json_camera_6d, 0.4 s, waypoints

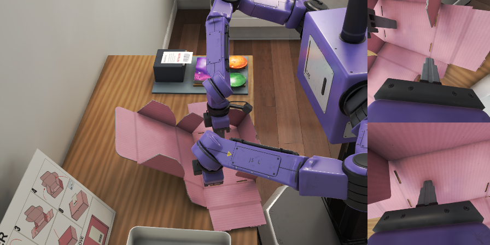R 116 62 1335, 8 78 62, 12 61 -79, 0. L 72 148 1141, 3 40 91, 15 90 -40, 0. Base. Camera 980, -7 -73 -68
{"right": {"position": [0.116, 0.062, 1.335], "rotation": [0.989, -0.137, 0.048, 0.123, 0.606, -0.786], "gripper": 0.000}, "left": {"position": [0.072, 0.148, 1.141], "rotation": [0.988, -0.151, 0.030, 0.150, 0.902, -0.405], "gripper": 0.000}, "base": [0.000, 0.000, 0.000]}

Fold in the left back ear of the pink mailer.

{"right": {"position": [0.116, 0.065, 1.339], "rotation": [0.989, -0.141, 0.046, 0.123, 0.605, -0.787], "gripper": 0.000}, "left": {"position": [-0.020, 0.198, 1.122], "rotation": [0.981, -0.194, -0.010, 0.169, 0.879, -0.446], "gripper": 0.000}, "base": [0.000, 0.000, 0.000]}
